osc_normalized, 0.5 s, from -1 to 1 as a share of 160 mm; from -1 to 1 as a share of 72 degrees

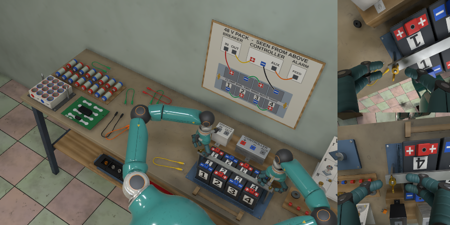R 483 -230 145, 0 0 -100, 3 100 0, 45, tips 0 -31 132, 12 31 133, -12 30 133. L 486 139 144, 0 0 -100, -51 -86 0, 43, tips 0 30 132, 12 -29 134, -12 -30 134. Base. Camera -582 -266 1603, 60 34 -73, 54 -84 5

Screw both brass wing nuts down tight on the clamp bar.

[-0.002, 0.051, 0.038, 0.000, 0.000, 0.000, -0.04, 0.000, -0.024, 0.024, 0.000, 0.008, 0.021, 0.000, 0.012, 0.022, 0.021, 0.050, 0.036, 0.000, 0.000, 0.000, -0.04, 0.000, 0.023, 0.028, 0.000, -0.022, 0.023, 0.000, -0.011, 0.017, 0.000, 0.000, 0.000]
